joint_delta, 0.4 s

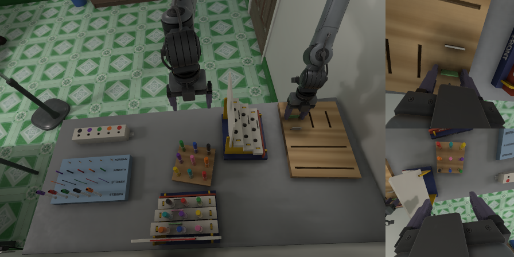R joints -30 -5 6 126 -15 -96 7, 260 -251 328, 0 0 -100, 0 -100 0, 94. L joints -27 3 -16 72 8 -36 6, 165 179 39, 15 -1 -99, -8 -100 0, 56. Torso joints 754. Base. Camera 617 -210 838, -47 -7 -88, 3 99 -10

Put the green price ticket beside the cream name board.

L498500500503500499500474 B500500500
